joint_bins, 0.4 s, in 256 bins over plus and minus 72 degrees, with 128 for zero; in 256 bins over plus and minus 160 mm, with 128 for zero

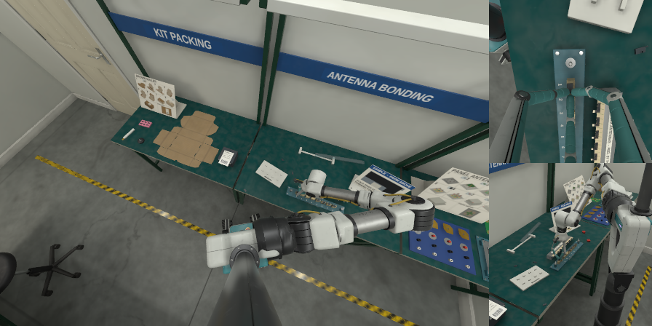R joints 17 100 -68 137 55 -51 114, 254 -437 52, -1 0 -100, 48 -88 -1, 3, tips 0 -9 199, 7 4 199, -6 3 198. Torso joints 458. Base. Camera 35 -21 1161, 41 -6 -91, -16 -99 -1

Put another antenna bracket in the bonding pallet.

127 127 127 127 125 128 130 0 128 128 128 128 128 128 128 128 128 128 128 128 128
